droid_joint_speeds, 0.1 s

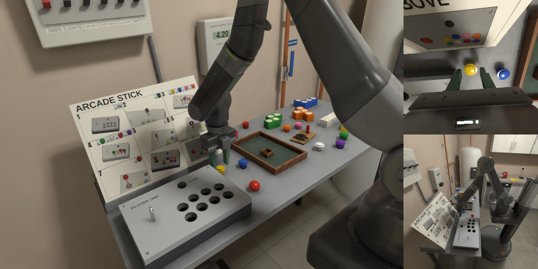R joints -19 48 93 0 39 19, 529 90 843, 0 0 -100, 0 -100 0, 43. Torso joints 468. Base. Camera -24 470 1305, 77 -45 -46, -54 -84 -9

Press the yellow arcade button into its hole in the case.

[0.00, 0.05, 0.00, 0.00, -0.05, 0.00, 0.61, 0.000, 0.000, 0.000, 0.00]
